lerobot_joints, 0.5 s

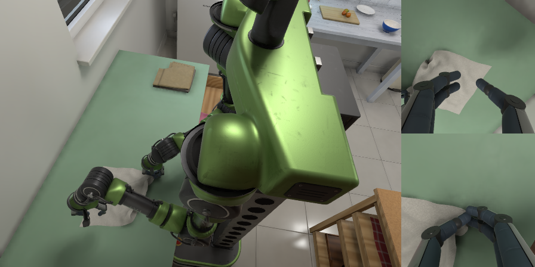R joints -46 -23 116 -23 -60 -142, 306 -38 156, -1 -1 -100, -97 -24 2, 0, tips 0 -4 141, 12 5 144, -12 5 144. L joints -9 -5 122 -20 -82 -151, 467 199 281, 0 0 -100, 91 40 0, 27, tips 0 23 145, 12 -22 147, -12 -21 146. Torso joints 657. Base. Camera 127 419 1190, 0 -58 -82, -99 -13 9
{"right_j1.pos": -46.2, "right_j2.pos": -23.1, "right_j3.pos": 115.9, "right_j4.pos": -22.9, "right_j5.pos": -60.3, "right_j6.pos": -142.3, "right_grip.pos": 0, "right_thumb_x.pos": 0.0, "right_thumb_y.pos": -3.8, "right_thumb_z.pos": 140.8, "right_index_x.pos": 11.5, "right_index_y.pos": 4.9, "right_index_z.pos": 143.6, "right_middle_x.pos": -11.5, "right_middle_y.pos": 4.7, "right_middle_z.pos": 143.6, "left_j1.pos": -8.8, "left_j2.pos": -5.3, "left_j3.pos": 122.0, "left_j4.pos": -20.4, "left_j5.pos": -82.1, "left_j6.pos": -150.8, "left_grip.pos": 22, "left_thumb_x.pos": 0.0, "left_thumb_y.pos": 23.0, "left_thumb_z.pos": 145.2, "left_index_x.pos": 11.5, "left_index_y.pos": -21.7, "left_index_z.pos": 146.8, "left_middle_x.pos": -11.5, "left_middle_y.pos": -21.5, "left_middle_z.pos": 146.4, "t1.pos": 657.3, "forward.pos": 0.0, "left.pos": 0.0, "turn_left.pos": 0.0}

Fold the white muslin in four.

{"right_j1.pos": -46.0, "right_j2.pos": -22.8, "right_j3.pos": 120.7, "right_j4.pos": -22.3, "right_j5.pos": -65.4, "right_j6.pos": -143.7, "right_grip.pos": 19, "right_thumb_x.pos": 0.0, "right_thumb_y.pos": -21.0, "right_thumb_z.pos": 145.6, "right_index_x.pos": 11.5, "right_index_y.pos": 19.9, "right_index_z.pos": 146.4, "right_middle_x.pos": -11.5, "right_middle_y.pos": 19.7, "right_middle_z.pos": 146.3, "left_j1.pos": -8.6, "left_j2.pos": -4.9, "left_j3.pos": 117.6, "left_j4.pos": -18.8, "left_j5.pos": -77.5, "left_j6.pos": -152.2, "left_grip.pos": 19, "left_thumb_x.pos": 0.0, "left_thumb_y.pos": 21.7, "left_thumb_z.pos": 145.3, "left_index_x.pos": 11.5, "left_index_y.pos": -20.0, "left_index_z.pos": 146.9, "left_middle_x.pos": -11.5, "left_middle_y.pos": -20.3, "left_middle_z.pos": 146.5, "t1.pos": 657.4, "forward.pos": 0.0, "left.pos": 0.0, "turn_left.pos": 0.0}
